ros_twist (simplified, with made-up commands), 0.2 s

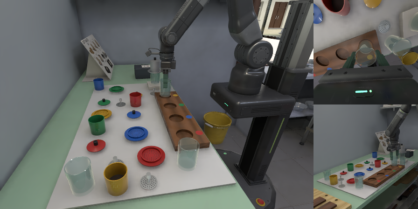R 439 -84 105, 0 -1 -100, -26 -97 1, 59. Base. Camera 620 716 409, -15 -87 -46, -99 16 1

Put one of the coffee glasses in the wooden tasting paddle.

twist: {linear: {x: 0.000, y: 0.001, z: -0.055}, angular: {x: 0.00, y: 0.00, z: 0.00}}
gripper: {position: 0.049}
cmd_vel: {linear: {x: 0.000, y: 0.000}, angular: {z: 0.00}}
